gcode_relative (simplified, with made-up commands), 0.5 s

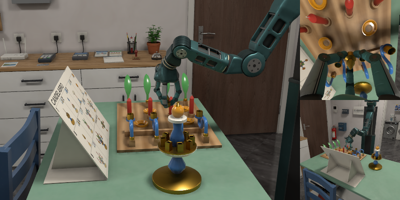R 475 -247 122, -3 -4 -100, -30 95 -2, 20, tips 0 -17 151, 16 9 152, -17 10 152. Base. Camera 1166 828 571, -47 -82 -32, -87 50 -1

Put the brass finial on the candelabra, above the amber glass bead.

G91 G1 X52.7 Y57.8 Z81.1 A0.8 B1.5 C12.2 S5.0
M100 (index) -0.2 0.9 -0.2
